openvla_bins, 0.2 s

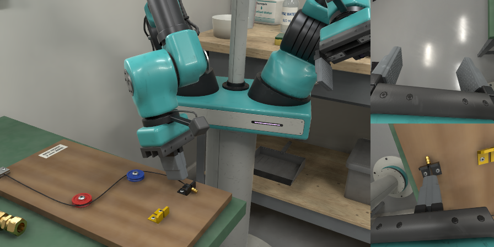R -17 93 728, 26 94 21, -59 33 -74, 0. L 288 -90 658, -14 88 -46, -67 25 70, 94. Camera 428, 0 -91 -41

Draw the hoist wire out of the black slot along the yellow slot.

128 118 124 128 128 128 0 128 128 128 128 128 128 255
